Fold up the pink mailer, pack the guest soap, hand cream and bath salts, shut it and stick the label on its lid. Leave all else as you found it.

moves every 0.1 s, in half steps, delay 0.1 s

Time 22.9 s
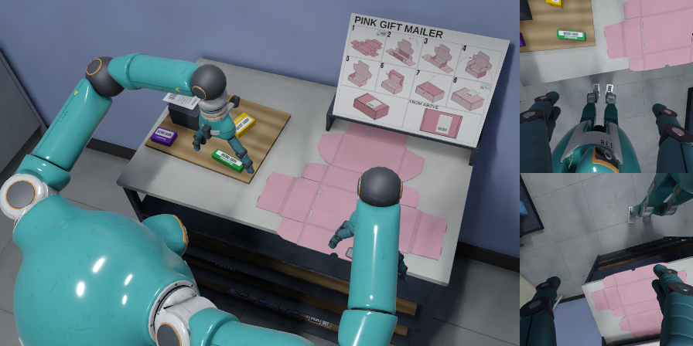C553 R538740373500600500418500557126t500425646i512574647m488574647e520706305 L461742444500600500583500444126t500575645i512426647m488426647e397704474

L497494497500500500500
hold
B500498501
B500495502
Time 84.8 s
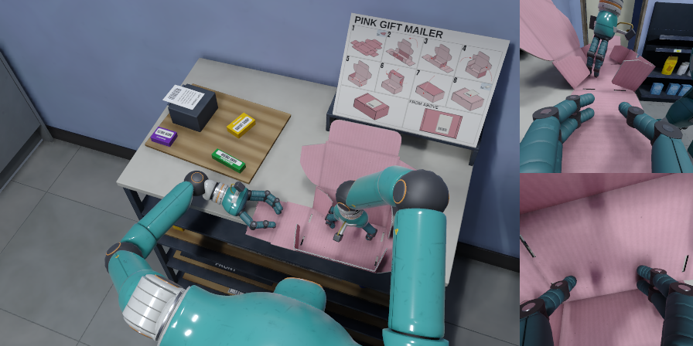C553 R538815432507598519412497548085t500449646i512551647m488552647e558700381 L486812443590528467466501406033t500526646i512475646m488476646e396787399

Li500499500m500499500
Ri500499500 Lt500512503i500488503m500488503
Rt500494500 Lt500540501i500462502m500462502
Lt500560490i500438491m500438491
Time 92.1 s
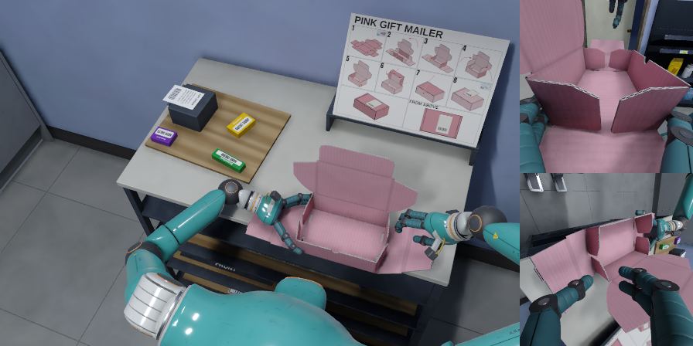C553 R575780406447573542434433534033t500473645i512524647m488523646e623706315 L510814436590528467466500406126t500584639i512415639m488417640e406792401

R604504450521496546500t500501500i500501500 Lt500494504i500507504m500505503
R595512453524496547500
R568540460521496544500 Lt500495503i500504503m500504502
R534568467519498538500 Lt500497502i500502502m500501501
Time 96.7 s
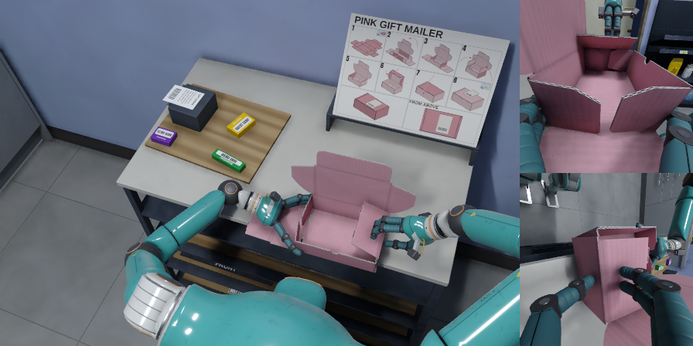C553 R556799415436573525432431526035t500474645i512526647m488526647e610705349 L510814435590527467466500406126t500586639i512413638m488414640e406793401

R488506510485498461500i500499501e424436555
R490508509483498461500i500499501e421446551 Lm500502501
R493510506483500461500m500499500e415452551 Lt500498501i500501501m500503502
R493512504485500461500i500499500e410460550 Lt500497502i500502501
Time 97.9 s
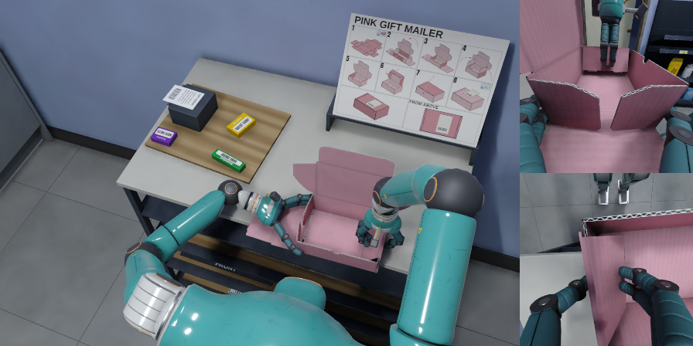C553 R553811417499600501406499535034t500474645i512525647m488526646e569693375 L510814435590527467466500406126t500585639i512413638m488416641e406792401

R503524497 Lt500498501i500502501m500501500
hold
Rm500498500 Li500501500
Rt500503499 Lt500499500
Rt500507498i500495499m500495499 Lt500498501i500502501m500501501
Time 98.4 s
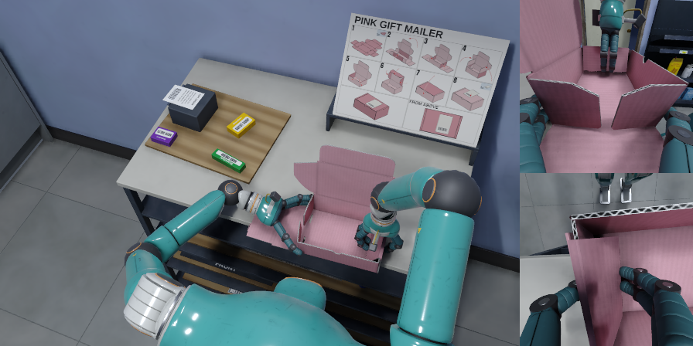C553 R553814417500600501406500535035t500473645i512525646m488526646e570695376 L510814435590527467466500406126t500585640i512414639m488416640e406793401

R507508496t500515495i500489497m500489497 Lt500495503i500504503m500504502
R509508495t500522492i500483495m500482495e515510500 Lt500491505i500507504m500507504
R509508495498498501500t500522491i500482494m500482494e520510497 Lt500492504m500506503
R509506495t500520492i500482494m500481494e516508498 Lt500494503i500504502m500504502
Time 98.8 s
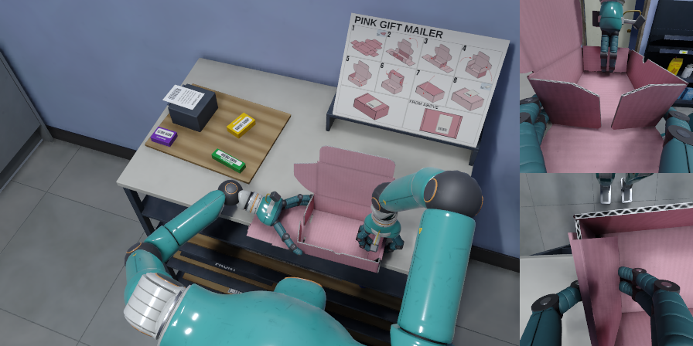C553 R554815417500600501406500535025t500480644i512522645m488523646e572696375 L510814435590527467466500406126t500583641i512416640m488418642e406792401

R509506493i500482494e516508498 Lt500497501i500499500m500503501
R510506493498498499500m500481494e518508497 Lt500498501m500502501
R510506493i500481494e516508498 Lt500499501m500501501
R511506495e516508498
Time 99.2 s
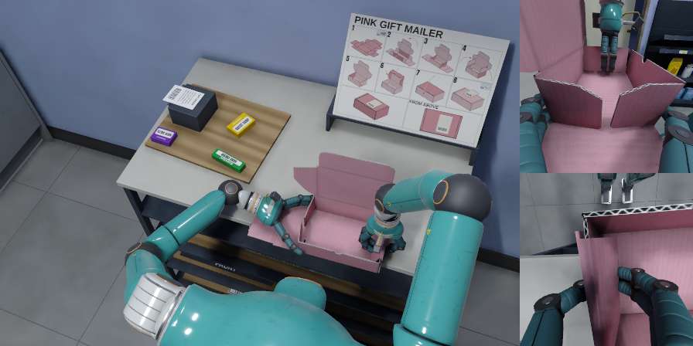C553 R556815416500600500406500534022t500482643i512521645m488522646e576697374 L510814435590527467466501406126t500583641i512415640m488418642e406792401

Lt500499500m500501500
Lt500500499
Li500501500m500499500
Lm500499500
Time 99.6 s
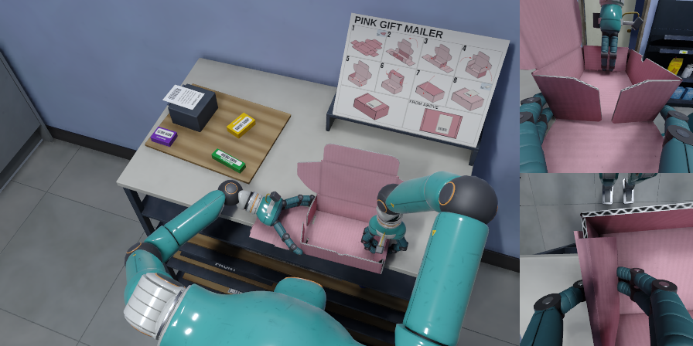C553 R557815416500600501406500534022t500482643i512521645m488521646e577697374 L510814435590527467466500406126t500584640i512415640m488418642e406792401

hold
hold
Lt500499501m500501500
hold
Li500501501
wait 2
R501502498502498508500t500509497i500491497m500491497 L506500498i500501500
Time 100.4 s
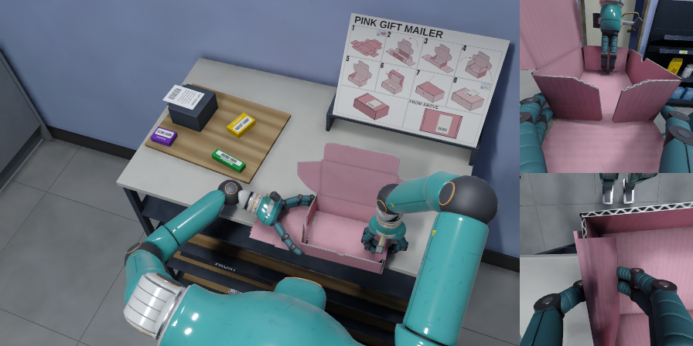C553 R557815416500600500406500534022t500482643i512521645m488521646e577697374 L510814435590527467466500406126t500584640i512415640m488418642e406792401

R501498498504498515500t500501500i500499500m500499500 L510500497
R499496498505500519500t500499500i500501500m500501500e556514476 L513500496
R498494501505500519500i500501500m500501500e563522472 L513500496t500499500
R497492503507498519500t500501499 L513500494i500501501
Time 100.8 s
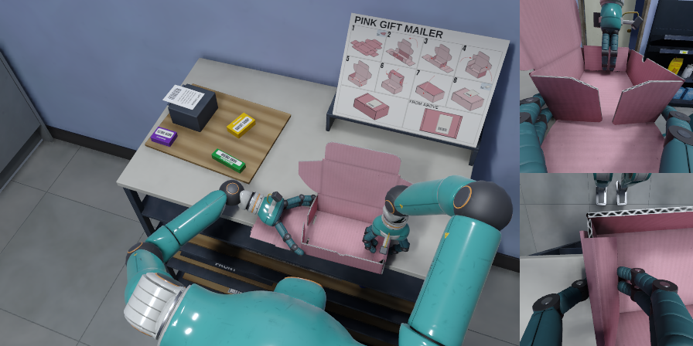C553 R557814416489599504406488533028t500478644i512523646m488523646e588700369 L512814435590527467466500406126t500585640i512414639m488418641e407793401

R497492503507498519500 L513500494t500498502i500503502m500501501
Rt500505498i500499499 Lt500494503i500506503m500503502
R496498501501500504500t500507498 Lt500491505i500508505m500506503
Rt500508498m500499499 Lt500493503i500506503m500504502
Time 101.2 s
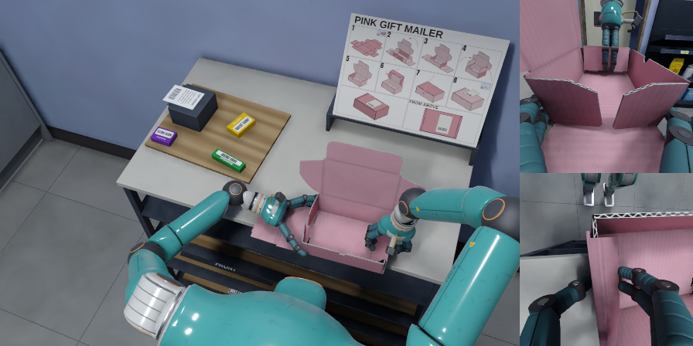C553 R557813416479598507408478532032t500474644i512524646m488524646e594702366 L513814434590528467466500406126t500585640i512414639m488418642e408793401

Rt500501500i500499500m500499500 Lt500496502i500503501m500502501
Rt500504500i500497500m500496500 Lt500498501i500501500
R498500501t500509498i500494499m500493499 Lt500499501i500499500m500501500
R500502500t500518494i500489497m500489497 Li500499500m500501500
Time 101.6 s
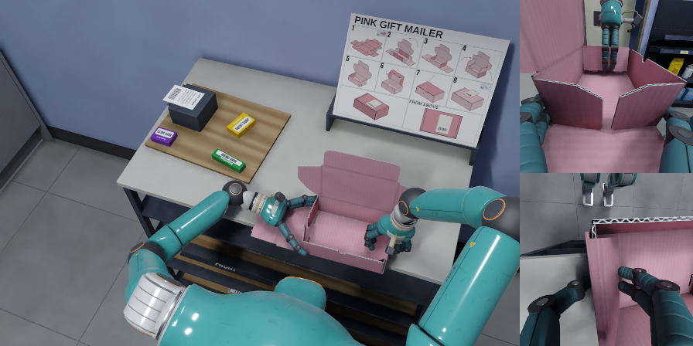C553 R556812417479598507408478532033t500472645i512523646m488523646e594702366 L513814434590527467466500406126t500584640i512417640m488418642e408793401

R504502499500502500500t500525490i500485495m500485494 Lt500499501m500501500
R506502498m500487495 Lm500501501
R506500498501502502500t500518493i500488496m500488496
Rt500513496i500491498m500491498
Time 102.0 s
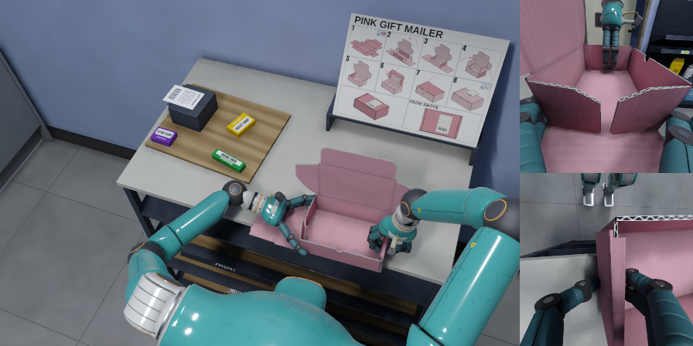C553 R558813416479598507408478533005t500488640i512510642m488510642e595702365 L513814435591527468466501406126t500585640i512413639m488416641e407793401

R499500502500500500500t500512496m500491498 Li500502501
R497500503498500494500t500513495i500490497m500490497 Lt500499500
R497500503497500488500t500515494i500490497m500489497
R499500502494500487500t500516493i500490496m500489496
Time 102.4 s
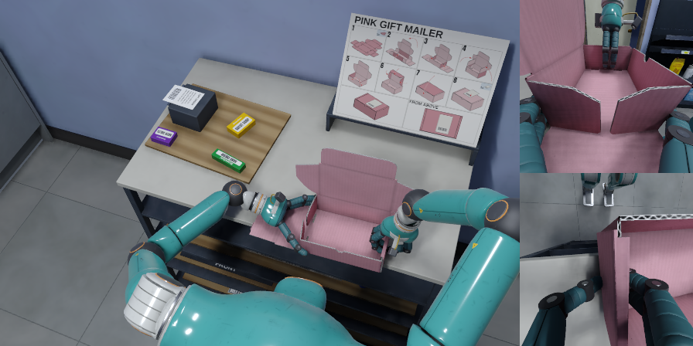C553 R558813416481598507408480533004t500488642i512509643m488509644e592701366 L514814435591527468466500406126t500585640i512413639m488416641e408793401

R501502502494500485500t500517493i500489496m500489496 Lt500499501
R501502502496500485500t500517492m500488495 Lt500497501i500504502m500505502
R501502502496500485500t500518492i500488496 Lt500497502
R500502500494500485500t500518491m500487495 Lt500498501m500503502
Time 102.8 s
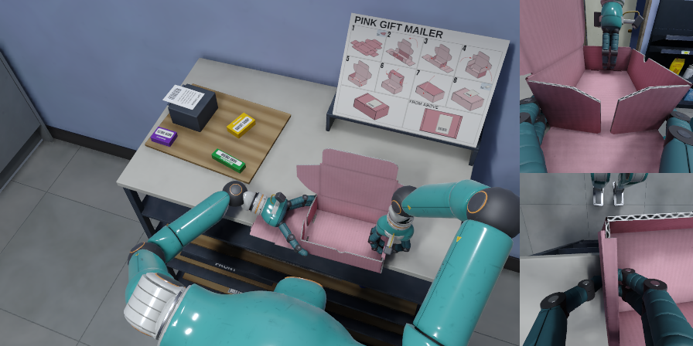C553 R558814416492600503406491534004t500488643i512509644m488509644e585699370 L514814434591527468466500406126t500584640i512414639m488417641e408793401

R501502502494500487500 Lt500497502i500504503m500505503
R501502502497500490500 Li500504502
Rt500519490i500488495 Lt500498501i500503502m500504502
R500500500 Lt500499500m500503501
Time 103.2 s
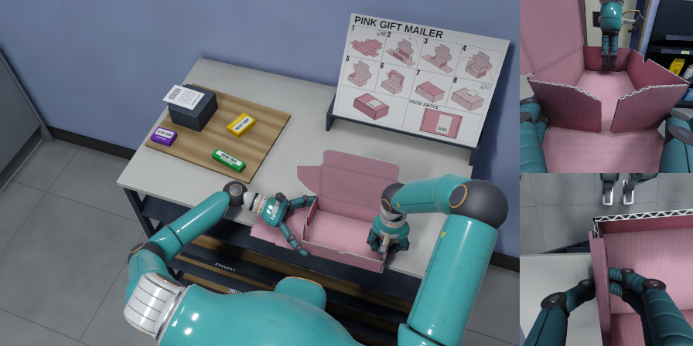C553 R559814416500600500406500534003t500488644i512508644m488509644e580698373 L514814434591527468466500406126t500584640i512415640m488417641e408793401

Li500501500
Lm500502501
Lt500499501
Lt500497502i500503502m500505503
Lt500495502i500504502m500507503
Lt500496502i500503502m500505502
Lt500498501i500502501m500503501
Lm500504502
R500498500
hold
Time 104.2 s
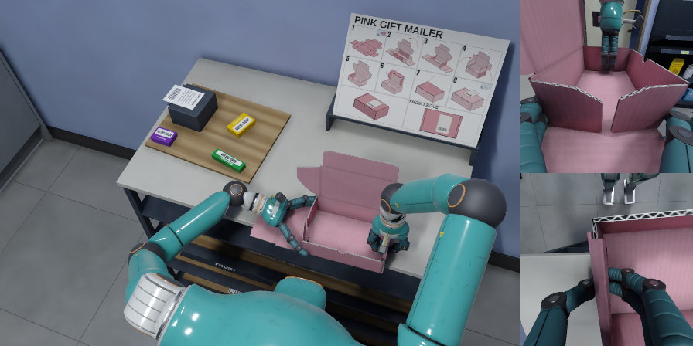C553 R559814416500600500406500534003t500488644i512508644m488509644e580698373 L514814434590527467466500406126t500584640i512416640m488418641e408793401

hold
Lt500498501m500503502
Lt500499501
Rt500511495i500493498m500493498 Li500501501
R502498501t500501500i500499500m500499500 Lm500503501
R505498503t500499500i500501500m500501500 L499500498500502500500i500499500m500502501
R502498501t500498500i500503500m500503500
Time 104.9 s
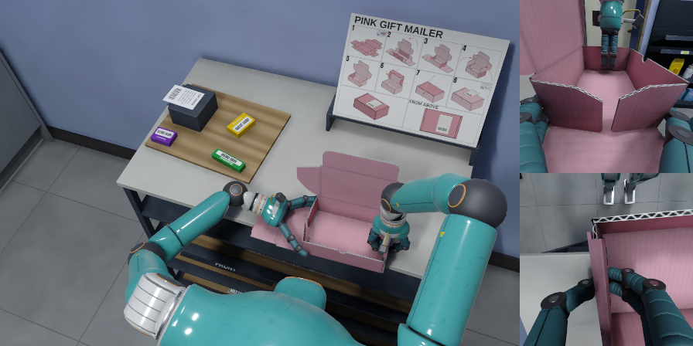C553 R559814416500600500406500534006t500486645i512509645m488510645e581698372 L514814434590527467466500406126t500585640i512415640m488418642e408793401

Rt500497499i500504500m500504500 Lt500499500m500501500
Rt500495499i500508500m500507500 Li500501500
R500480500t500493500i500509501m500509501
R500440500t500494501i500510501m500509501
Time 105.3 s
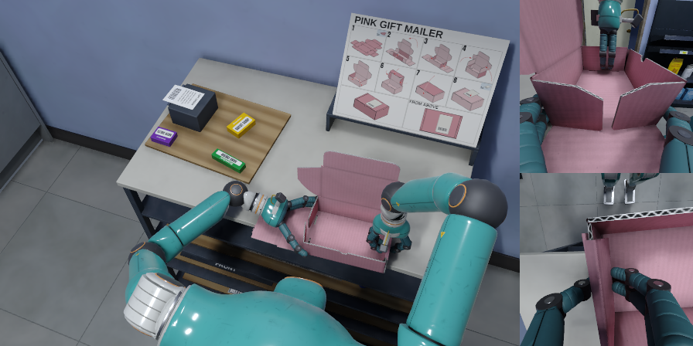C553 R559812416500600500406500534020t500480644i512517645m488518645e581697372 L514814434590527467465500406126t500584640i512416640m488418641e408793401

R505412496t500496501i500508501m500507501e525454458 Lt500498501m500501501
R520414490t500499501i500504501e544464448 L500500500t500496502i500503501m500502501
R526442491t500502500i500498500m500497500e541482460 Lt500495503i500504502m500503502
R515484496t500506499i500494499m500494499e524502483 Lt500496502
